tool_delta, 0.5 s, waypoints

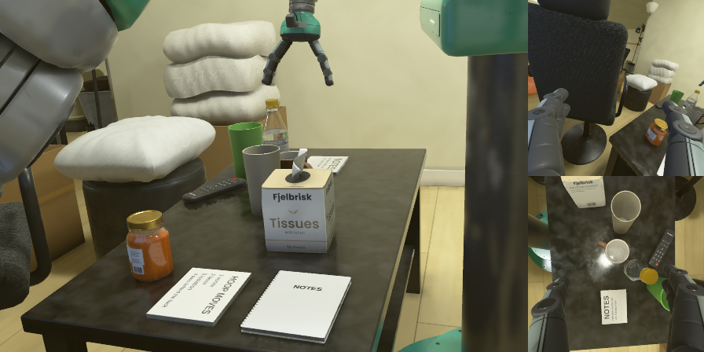R 64 155 1254, -14 96 -24, -94 -6 33, 126, tips 0 -75 146, 12 74 147, -12 74 147. L -365 124 555, -41 7 91, 90 -15 42, 126, tips 0 75 145, 12 -74 147, -12 -74 147. Camera 418, -3 29 96, 100 9 0

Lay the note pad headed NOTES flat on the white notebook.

R371479559504479502500t500500500i500500500m500500500 L500500500
